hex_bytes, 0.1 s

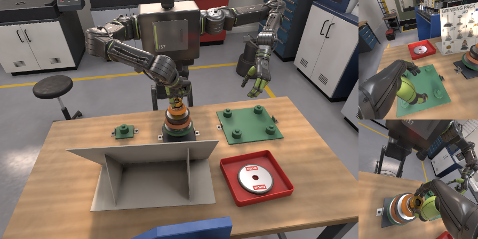R -35 530 722, 0 100 0, 41 0 91, 32, tips 15 23 124, 24 68 125, 6 71 125, -10 40 59, -21 41 54. L 272 568 836, -46 88 -10, -22 0 98, 62, tips 15 -8 124, 24 -85 125, 6 -85 126, -10 -40 66, -21 -40 59. Base. Camera 723, -3 66 75, 100 4 0

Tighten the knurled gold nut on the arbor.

8008008007F77FFAADD287FF7D98068038168078058108028008008007FC8007EE8008008008008008005BA800800800800800800800800800800800800800800800800800800
